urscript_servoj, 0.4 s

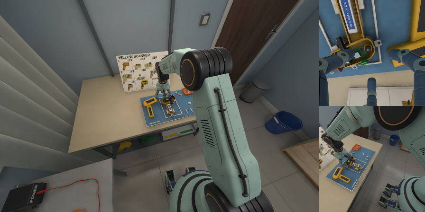R joints -11 41 80 -4 50 -46, 572 106 901, 3 -2 -100, 51 86 0, 67, tips 0 -42 147, 35 21 147, -35 20 147. Torso joints 273. Base. Camera 45 201 1512, 58 -8 -81, -13 -99 0
servoj([-0.1903, 0.7103, 1.3908, -0.0713, 0.8748, -0.7984])
rq_move(135)
set_thumb([0.000, -0.042, 0.147])
set_index([0.035, 0.021, 0.147])
set_middle([-0.035, 0.020, 0.147])
set_torso([0.273])
set_base([0.000, 0.000, 0.0000])

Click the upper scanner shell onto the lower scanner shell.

servoj([-0.2703, 0.7399, 1.3427, -0.0859, 0.8989, -0.7118])
rq_move(119)
set_thumb([0.000, -0.046, 0.147])
set_index([0.040, 0.023, 0.147])
set_middle([-0.040, 0.023, 0.147])
